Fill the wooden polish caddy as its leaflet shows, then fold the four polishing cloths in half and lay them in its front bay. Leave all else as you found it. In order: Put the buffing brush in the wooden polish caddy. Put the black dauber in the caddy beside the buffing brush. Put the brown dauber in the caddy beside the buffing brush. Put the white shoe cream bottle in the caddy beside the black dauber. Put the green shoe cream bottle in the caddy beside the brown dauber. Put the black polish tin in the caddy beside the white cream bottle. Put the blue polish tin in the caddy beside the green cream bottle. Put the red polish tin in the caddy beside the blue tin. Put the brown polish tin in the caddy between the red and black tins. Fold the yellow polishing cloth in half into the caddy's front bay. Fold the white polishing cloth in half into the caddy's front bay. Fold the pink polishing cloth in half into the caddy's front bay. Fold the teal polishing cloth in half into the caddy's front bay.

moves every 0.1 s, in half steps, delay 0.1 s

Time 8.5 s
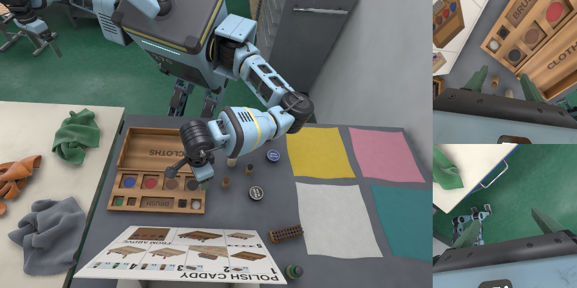C556 R332644456500600500411500545110e335616528 L497660322500600500459500591071e565618360

L582504462498506499500
L583502460500506500500
L583502460500506500500e532492523
L580504463500506500500
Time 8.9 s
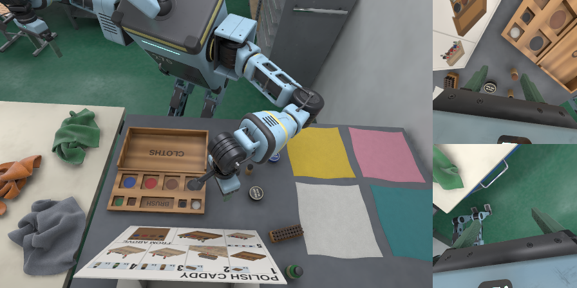C556 R332644456500600500411500545110e335616528 L515661313500600500463500593071e573618365

L580502462500506500500
L580502462501506498500
L582502462499506497500
L580502462498506499500
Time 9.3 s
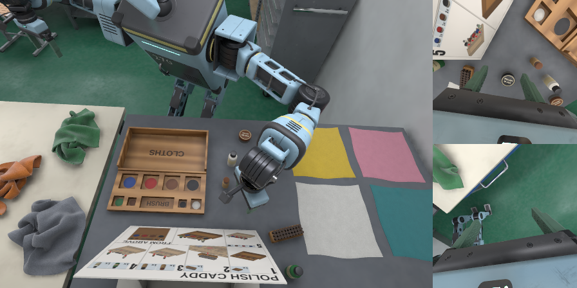C556 R332644456500600500411500545110e335616527 L533662305500600501468499595071e576618368

L580504462500506500500
L580508462500506500497
L579516461499506497500
L574524462499506497495
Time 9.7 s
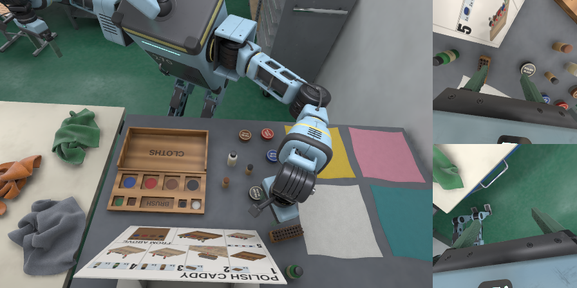C556 R332644456500600500411500545110e335616527 L550663296500600500472500596068e576618368

L565534463498508499500
L552540465498506499500e482502485
L535534476501504498500
L520520485
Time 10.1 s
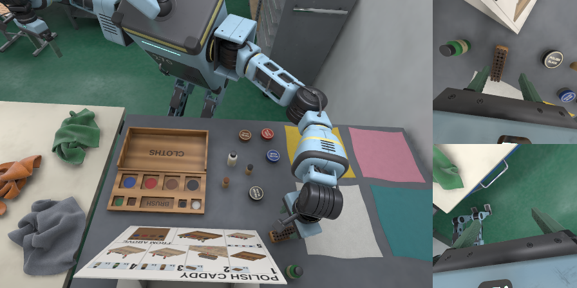C556 R332644456500600500411500545110e335616528 L564670289500600500477500597064e572619365

L509512492
L501502496498500499500
L498500499
hold
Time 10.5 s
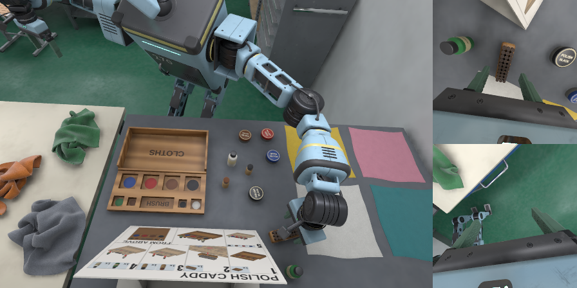C556 R332644456500600501411500545110e335616528 L565672287500600500477500597064e572620364

L500500500500500500497
L500504500
L500512500
L500524500
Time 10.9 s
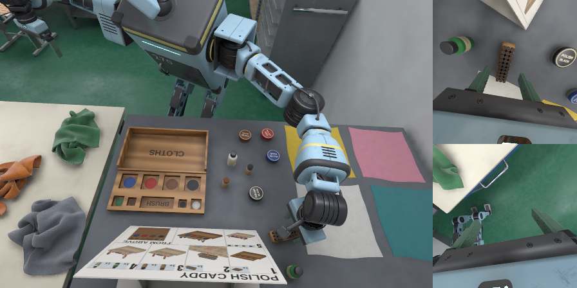C556 R332644456500600501411500545110e335616528 L565673287500600500477500597061e572620364

L501534498500500500495
L501540498
L501540498500500500497
L502540501
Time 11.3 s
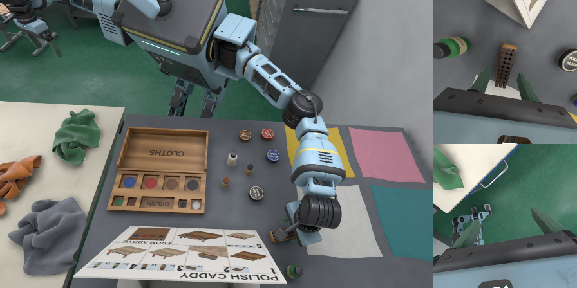C556 R332644456500600501411500545110e335616528 L565681287501600500477500597053e571623364

L502536501
L500526500
L500516500
hold
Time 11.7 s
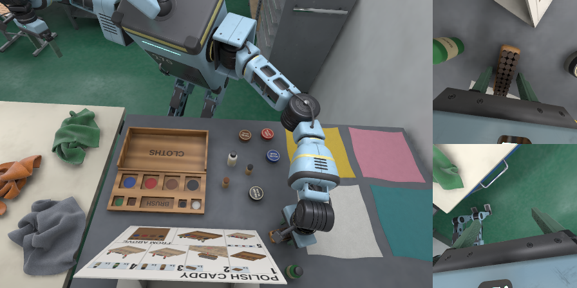C556 R332644456500600501411500545110e335616528 L566688287501600500477500597053e570625364

hold
hold
L500500500499500502495
hold
L500500500500500500495
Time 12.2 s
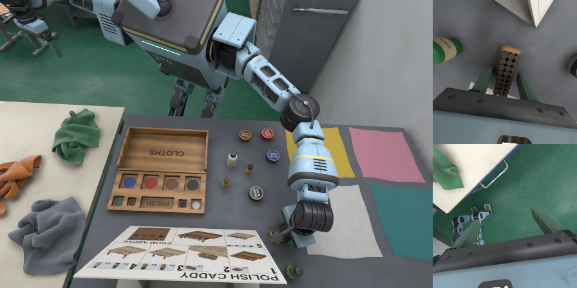C556 R332644456500600501411500545110e335616528 L566688287500600500477500597048e571625364

L500500500500500500495
L500500500500500500495
L500500500500500500495
L500500500500500500495
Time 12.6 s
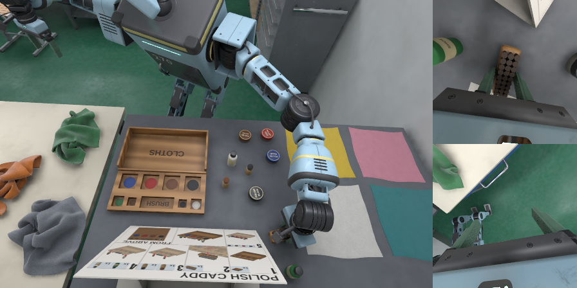C556 R332644456500600501411500545110e335616528 L566688287500600500477500597038e571625364

L500500500500500500495
L500500500500500500495
hold
L500500500500500500495
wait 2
L500488500
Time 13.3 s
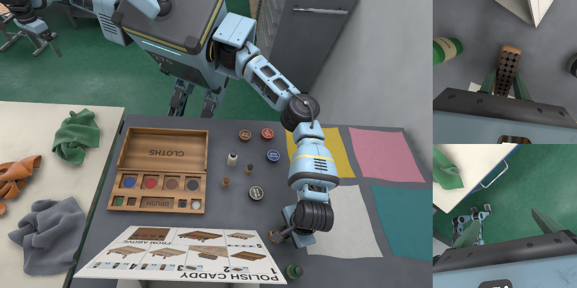C556 R332644456500600501411500545110e335616528 L566688287500600500477500597035e571625364

L499472502
L498448506500502500500
L492430512
L472430527501504498500
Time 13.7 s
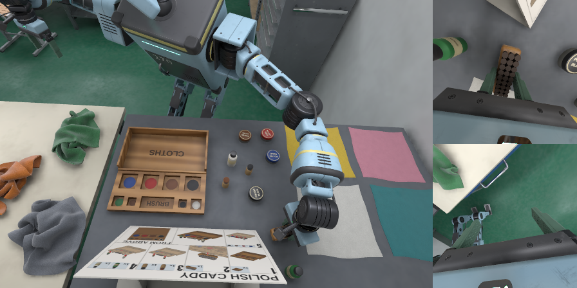C556 R332644456500600501411500545110e335616528 L565678288500600500478500598035e573622365

L452444543502508501500
L438466553502510501500e531488527
L428486558502510501500e527492526
L420496555502510501500e518494516
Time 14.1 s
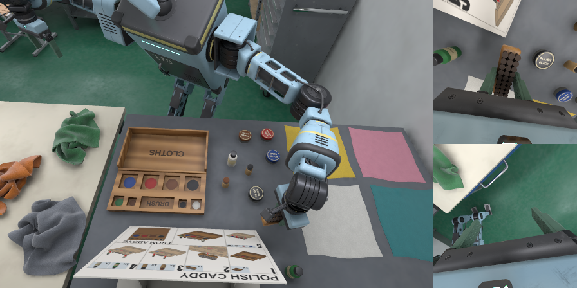C556 R332644456500600500411500545110e335616528 L552669299501600500485500599035e580619371

L416500550502508501500
L411500540500508500500
L404502527501508503500
L403504514501506503500
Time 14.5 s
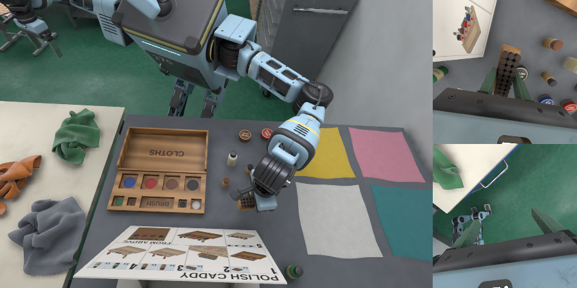C556 R332644456500600501411500545110e335616527 L533669308500600500491500600035e579620370

L403506507500504500500
L401506505500506500500
L404506504e448500461
L404504504500504500500e443498462
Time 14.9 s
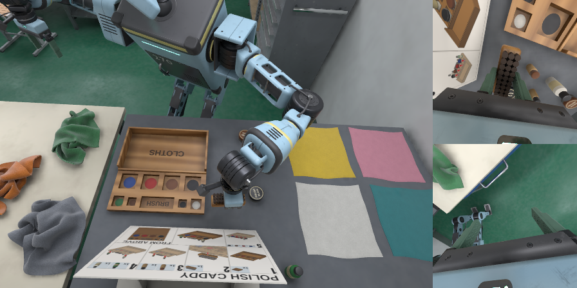C556 R332644456500600501411500545110e335616527 L512671309500600500495500600035e568620362

L404504504500506500500e437504462
L403504505500506500500e436504466
L401504505499506502500e431502466
L404504504499506502500e428502469
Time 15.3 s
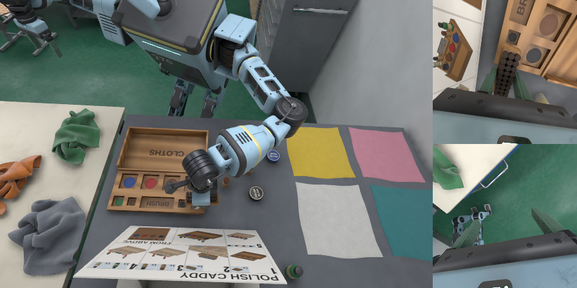C556 R332644456500600501411500545110e335616527 L490672310500600500499500600035e554621354

L406506504e425502473
L404508504500504500500
L406514504500506500500
L412522504
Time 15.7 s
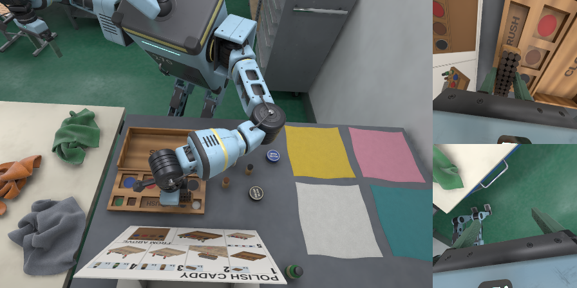C556 R332644456500600501411500545110e335616527 L469674311501600501503499600035e536622349

L425530502
L449528502
L470520501
L487508500
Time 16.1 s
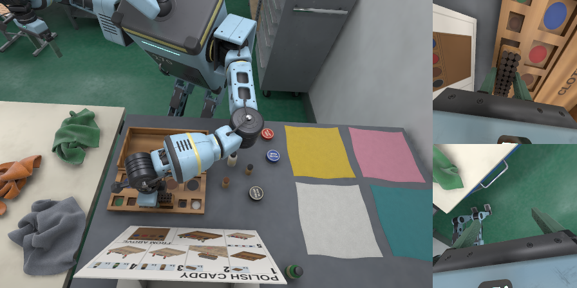C556 R332644456500600501411500545110e335616527 L457679312500600501503499600035e525625348

hold
hold
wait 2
L500502500
L500506500
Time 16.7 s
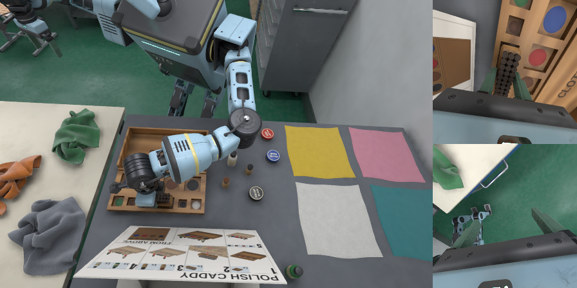C556 R332644456500600501411500545110e335616527 L457680312500600500503500600035e525625348

L501510498
L501510498
L500510500
L500510500
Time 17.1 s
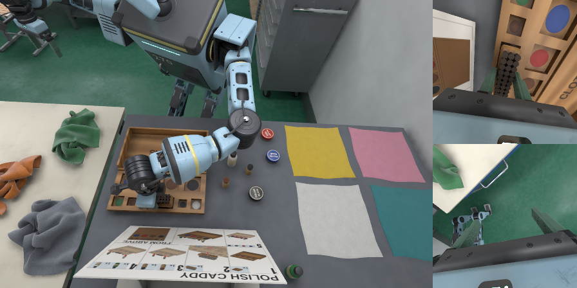C556 R332644456500600501411500545110e335616527 L457682312500600500503500600035e525626348

L500510500
L500510500
L500510500
L500510500
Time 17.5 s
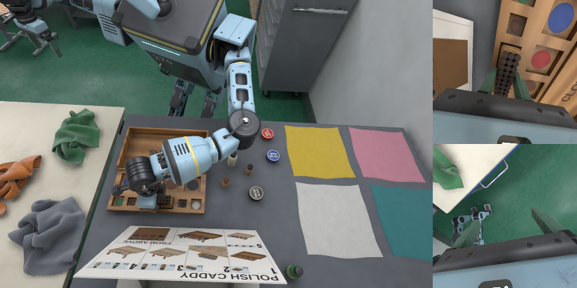C556 R332644456500600501411500545110e335616527 L457684312500600500503500600035e525628348

L500510500
L500510500
L500506500
L500502500
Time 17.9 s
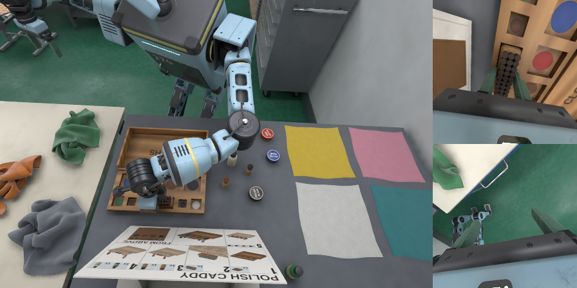C556 R332644456500600500411500545110e335616527 L457686312500600500503500600035e525628348

hold
hold
L500502500500502500513
hold
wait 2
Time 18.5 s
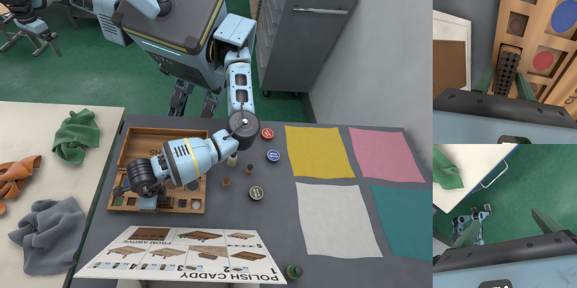C556 R332644456500600501411500545110e335616527 L457686312500600500504500600048e525629348

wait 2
L500490500
L500474500e504482499
L502448501499498502500e509472499
L508430503e511464497
L530434512500498500500
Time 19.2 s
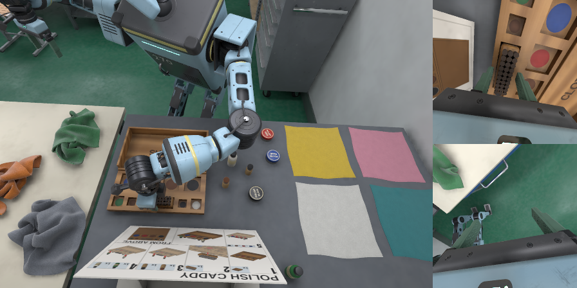C556 R332644456500600500411500545110e335616527 L457678312499600500503500600048e526623348

L556448521
L575468527500498500500
L585488531500496500500
L588496534500496500500
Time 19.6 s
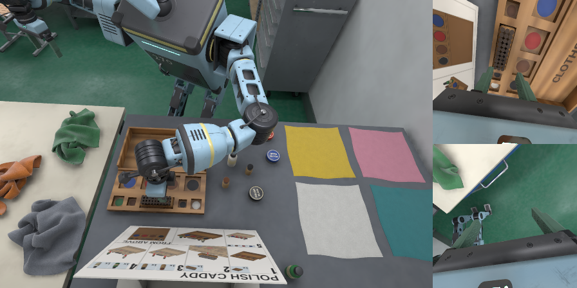C556 R332644456500600500411500545110e335616527 L470669317499600499501501600048e542620350

L588498534
L586498533500498500500
L586498533503496499500
L588498534503496499500e581490546
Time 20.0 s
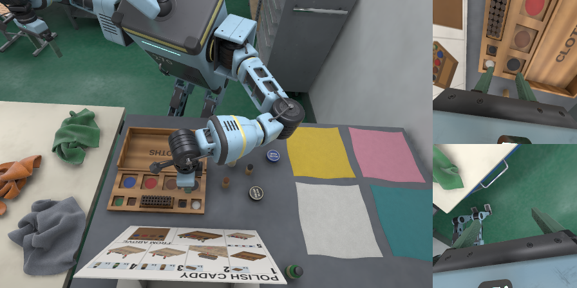C556 R332644456500600500411500545110e335616527 L489668324499600499499501600048e561621358

L588498534
L588498532500498500500
L590498532501496498500
L588498534
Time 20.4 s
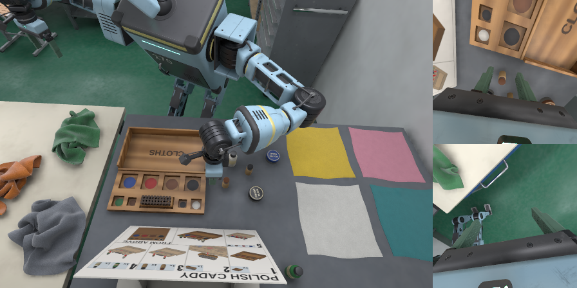C556 R332644456500600500411500545110e335616528 L509668331499600499497501600048e578619370

L586498533500498500500
L588502534500498500500
L585510535502496501497
L573526533
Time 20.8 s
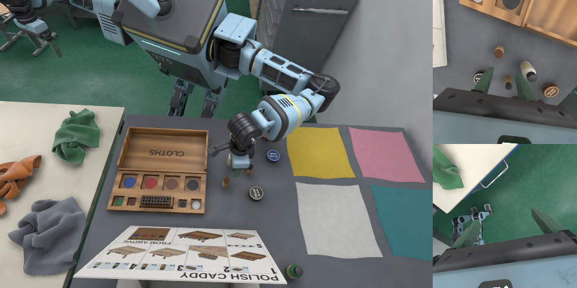C556 R332644456500600500411500545110e335616528 L528668338499600499495501600048e592618386

L558538528501500498497
L538536519
L521524513
L508512507e508506509
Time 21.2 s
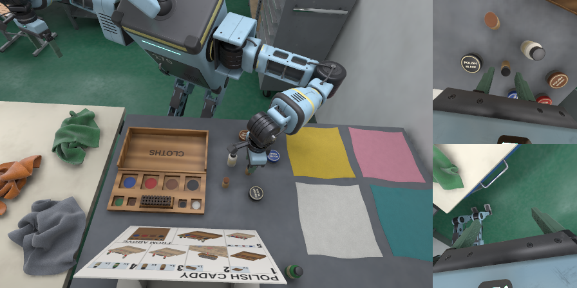C556 R332644456500600500411500545110e335616528 L539675344500600500494500600044e597616396

hold
hold
hold
L501504498
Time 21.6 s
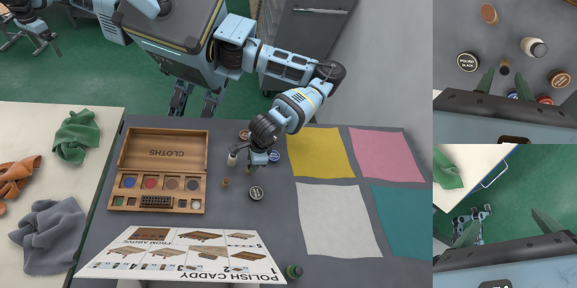C556 R332644456500600501411500545110e335616528 L539676344500600500494500600044e597617396

L501512498500500500497
L500522500
L500530500
L500534500
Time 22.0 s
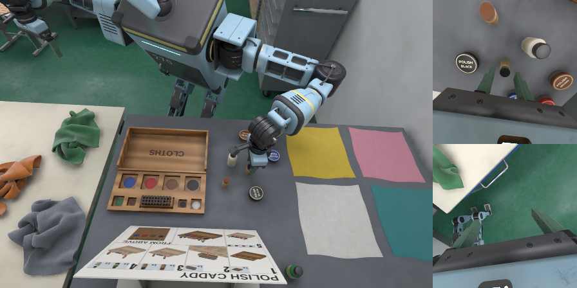C556 R332644456500600500411500545110e335616528 L539679344500600500494500600041e597618396

L501532498
L500524500502500501500
L500514500
hold
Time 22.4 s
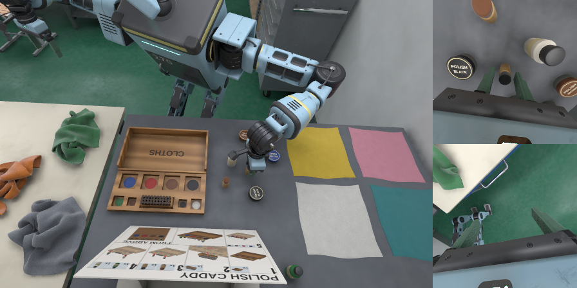C556 R332644456500600501411500545110e335616528 L539685344500600500494500600041e597618395

L500502500
hold
hold
L500500500500500500496
hold
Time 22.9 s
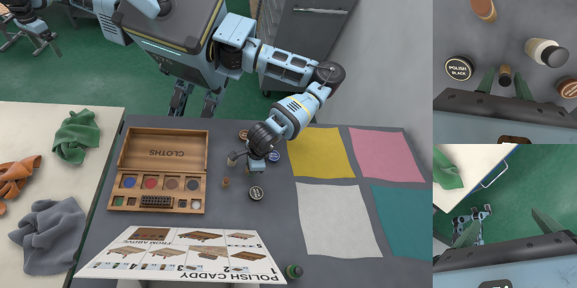C556 R332644456500600501411500545110e335616528 L539686344500600500494500600041e597618395

hold
L500500500500500500496
hold
L500500500500500500496
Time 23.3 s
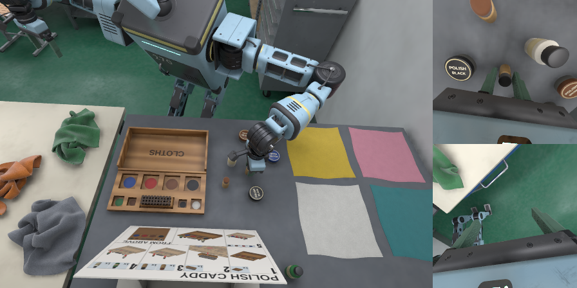C556 R332644456500600501411500545110e335616528 L539686344500600500494500600033e597618395

hold
L500500500500500500496
hold
L500500500500500500496
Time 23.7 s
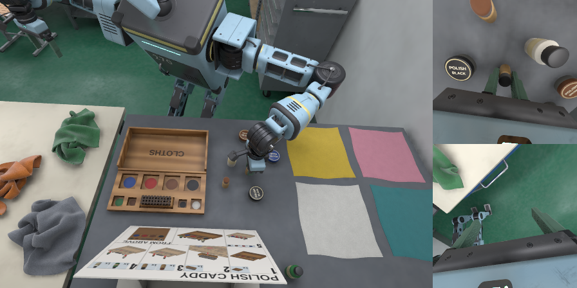C556 R332644456500600501411500545110e335616528 L539686344500600500494500600024e597618395

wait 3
L500500500500500500496
hold
hold
L500488500
L500474500
L500452500
L496432499
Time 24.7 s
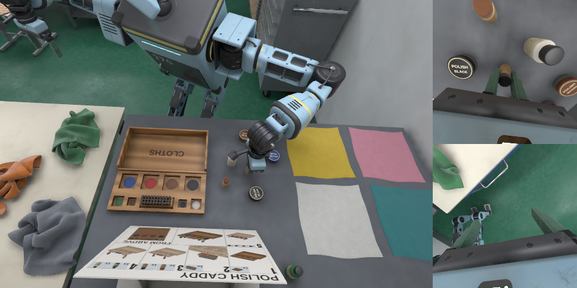C556 R332644456500600501411500545110e335616528 L539682344500600500494500600024e597617395

L482424490
L464434482501502498500
L445460469
L427484459500504500500
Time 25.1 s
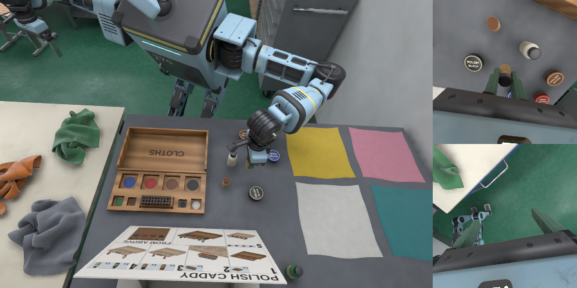C556 R332644456500600500411500545110e335616527 L534667341500600500495500600024e593618387

L422496455
L420500456500504500500e443502426
L420500456
L420498456497504501500
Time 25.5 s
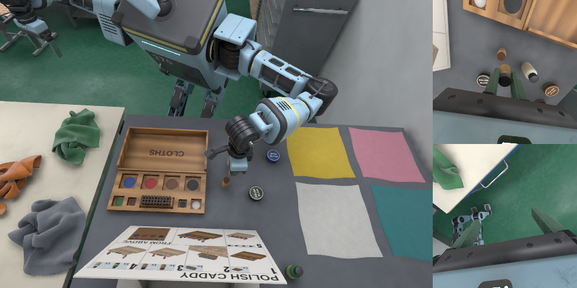C556 R332644456500600501411500545110e335616527 L517666332500600501498499600024e580619371

L422502457
L422502455500504500500
L422500455500504500500
L420500456
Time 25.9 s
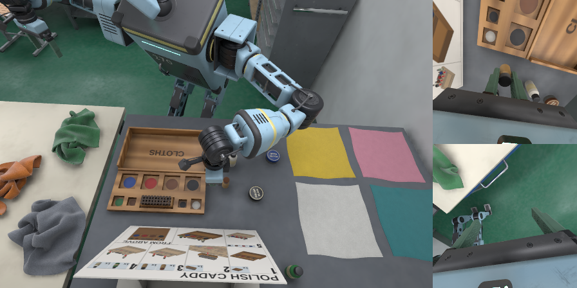C556 R332644456500600501411500545110e335616527 L500666322500600501500499600024e564620359

L422504457497504501500
L425512458
L441534468500502500500e442508478
L461552478e458512486
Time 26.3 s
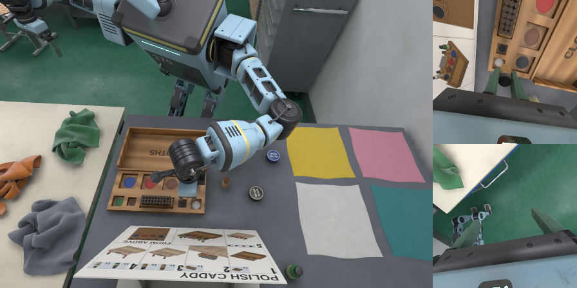C556 R332644456500600501411500545110e335616527 L483668313500600500503500600024e548621352

L480548489
L493530496
L498514499
hold
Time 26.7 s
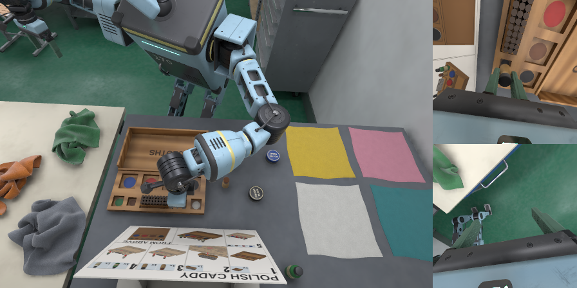C556 R332644456500600501411500545110e335616527 L479677311500600501503499600024e545624351

hold
hold
L500502500
L500506500
L500510500
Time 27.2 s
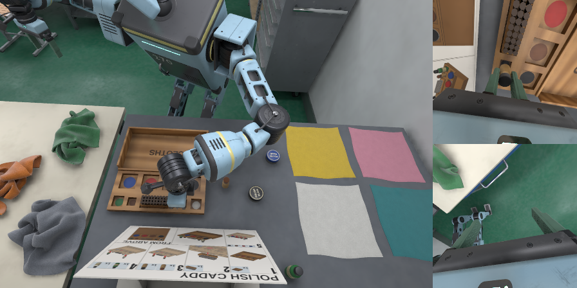C556 R332644456500600500411500545110e335616527 L479677311500600500503500600024e545624351

L500512500
L499512502
L501510503
L502510501
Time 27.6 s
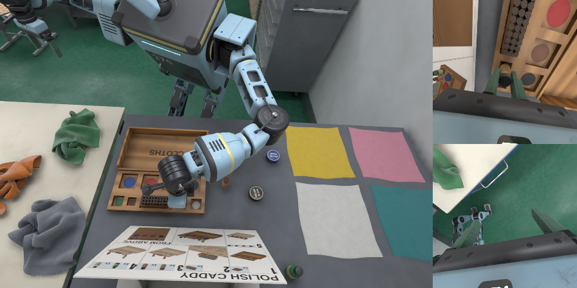C556 R332644456500600501411500545110e335616527 L479680311500600500503500600024e545625351

L500510500
L500510500
L500510500
L500510500
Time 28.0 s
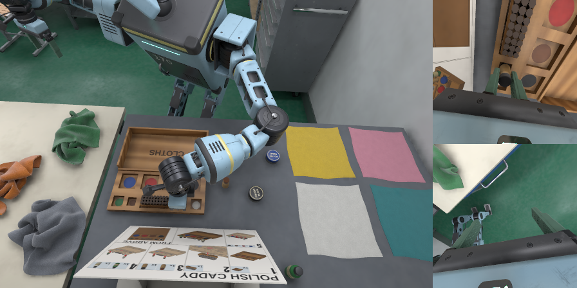C556 R332644456500600501411500545110e335616527 L479682311500600500503500600024e545626351

L500512500
hold
L500504500
L500500500
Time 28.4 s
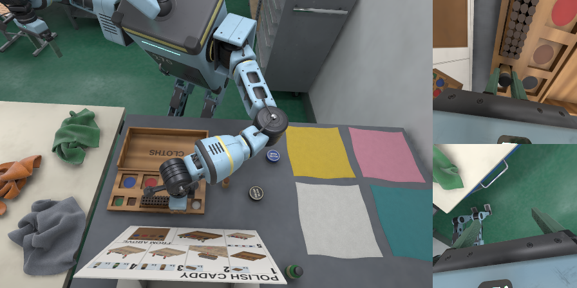C556 R332644456500600501411500545110e335616527 L479684311500600500503500600024e545627351

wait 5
L500500500500500500516
hold
hold
hold
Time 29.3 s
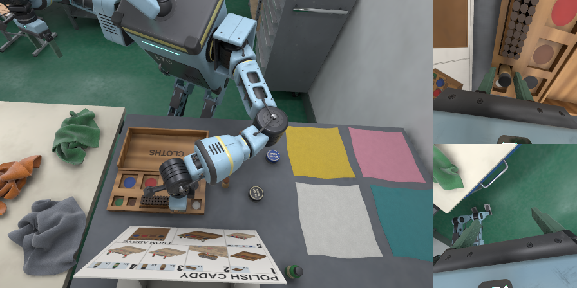C556 R332644456500600501411500545110e335616527 L479684311500600500503500600040e545627351

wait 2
L500488500
L500472500
L502448501497500501500
L511432506
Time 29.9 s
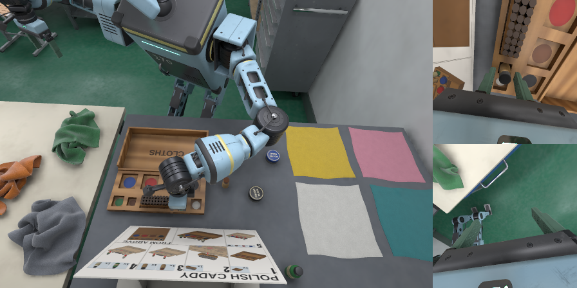C556 R332644456500600501411500545110e335616527 L479680311500600500503500600040e545625351

L537444521
L566470535
L585490543502498501500
L587498544
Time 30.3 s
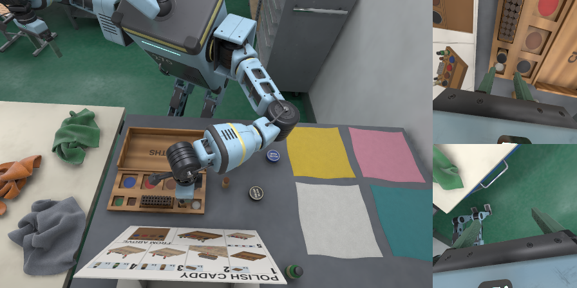C556 R332644456500600500411500545110e335616528 L489669316500600499503501600040e559622356

L588500544500496500500e586492552
L584504545501496498503e579490554
L577514541e567494552
L566524535
